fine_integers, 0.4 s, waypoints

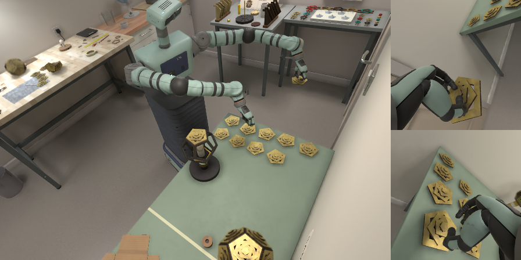R 588 100 49, 0 0 -100, 98 -20 0, 13, tips 14 21 90, 14 58 91, 5 37 62. L 592 538 95, 0 0 -100, -97 25 0, 7, tips 14 -25 90, 15 -52 92, 5 -37 56. Base. Camera 1138 -527 927, -60 33 -73, 62 77 -16
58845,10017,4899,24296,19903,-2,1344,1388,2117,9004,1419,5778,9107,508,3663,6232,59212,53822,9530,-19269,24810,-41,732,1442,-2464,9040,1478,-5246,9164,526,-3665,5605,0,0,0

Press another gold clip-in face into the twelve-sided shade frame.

59000,9943,1641,24297,19903,9,1338,1371,2195,8933,1363,5781,9103,505,3666,6167,59213,53804,9541,-19267,24806,-55,0,1462,-2689,8960,1568,-5007,9079,524,-3666,5595,-4,-3,4
